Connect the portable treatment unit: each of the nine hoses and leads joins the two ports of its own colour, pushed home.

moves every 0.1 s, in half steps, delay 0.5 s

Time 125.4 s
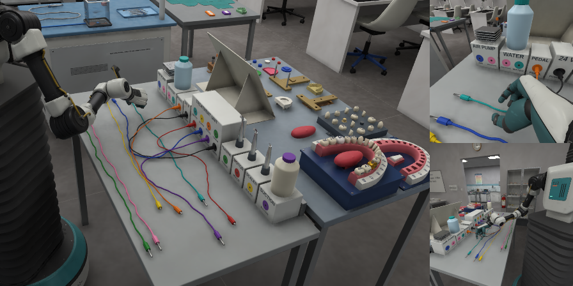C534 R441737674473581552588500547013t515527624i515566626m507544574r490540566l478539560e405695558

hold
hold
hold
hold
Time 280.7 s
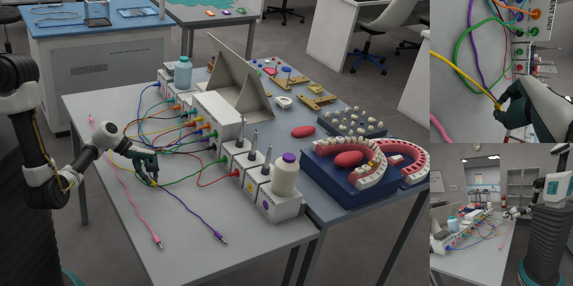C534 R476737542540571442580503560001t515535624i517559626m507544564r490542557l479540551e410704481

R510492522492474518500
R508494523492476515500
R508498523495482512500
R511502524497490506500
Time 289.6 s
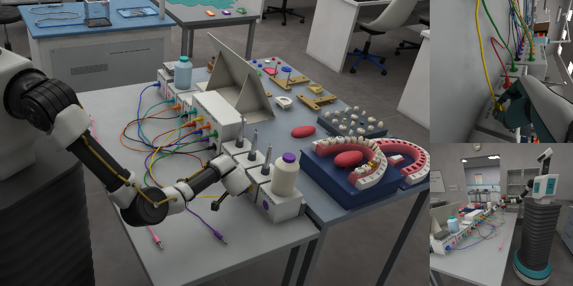C534 R556739540560571536448500585001t517536624i516558626m507545563r490543556l478542551e480687455

R517494507501494497500i508463478
R520494507501496497500
R518494508501498497500t500534482
Rt501534482
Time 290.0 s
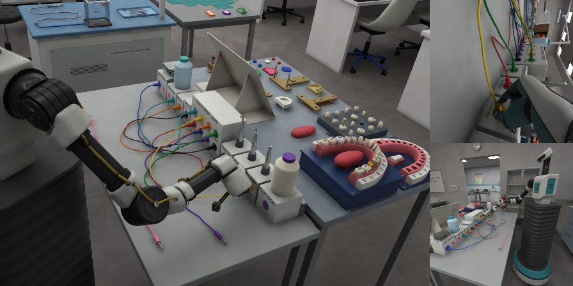C534 R557739540560571538446500584000t517536624i516558626m507545563r490543556l478542551e481687456

hold
hold
R509496504501504497500t500530485i507465481
R501498502501508497500t500527487i506468483
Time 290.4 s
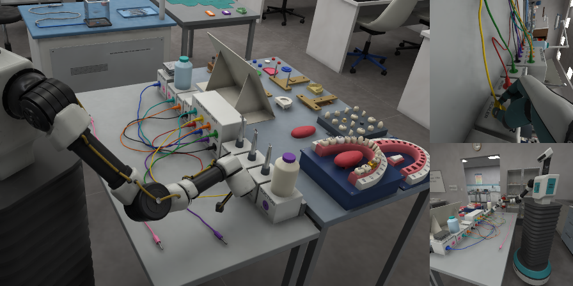C534 R557739540557572540443500582000t519538623i516559626m507545563r490543556l478542551e483685458

R496498500499510498500t500525489i506469485
R490498499499510498500t500519492i504477490
R490498499t500507498i501492498
Rt501500500i500501500
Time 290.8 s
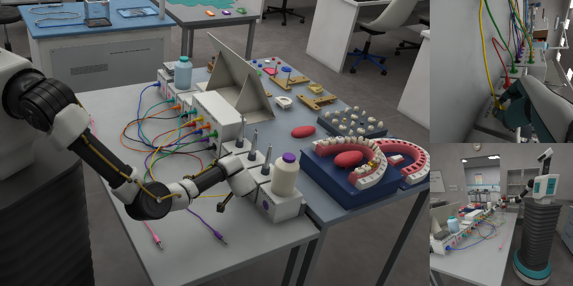C534 R557739540557572541442500582000t519538623i516559626m507545563r490543556l478542551e483685458

Rt502498500i500503500
Rt502496499i500505499
Rt500493500i500506499m500500502r500498503l501498502
Rt498494500i500504499m500499507r500499503l500499503
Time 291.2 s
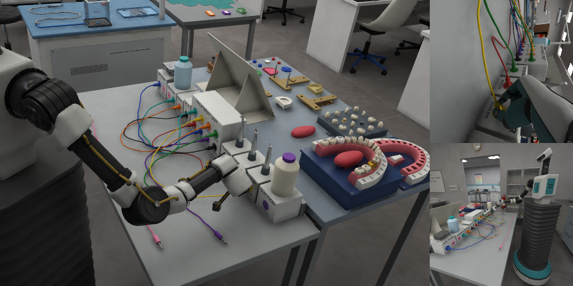C534 R557739540560571537447501585000t517536624i516559626m507545563r490543556l478542551e481687455

Rt497497501m499499505r500498506l501498505
R496492497t497498500m499499504
R487478489t498499501m500500502l500500502
R474460478500502500500m500500502r500500502l500500502
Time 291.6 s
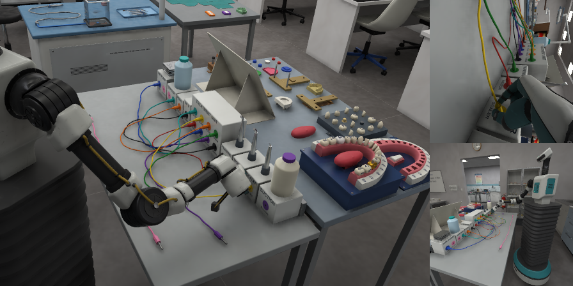C534 R556739540560571537447501585008t519532623i516564625m507545563r490543557l478541551e480687454

R465442465500512500500m500500502r500500502
R460434456500522500500m500500502r500500502
R461438457500530500500m500500502r500500502l501500502
R467450465502536499500m500500502
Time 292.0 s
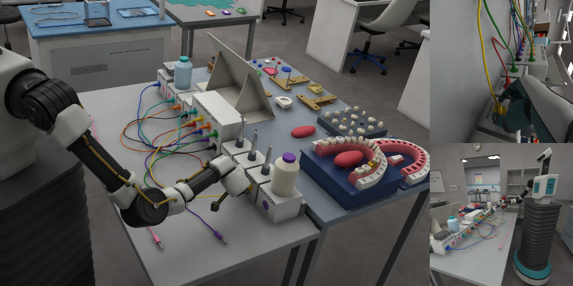C534 R555738539560571537448501585012t515528624i516567625m506543569r490541562l478540556e480686452

R475460470502538499500m500500502
R478468471500540500500m500500502
R480472472500540500500
R483478473502540499500
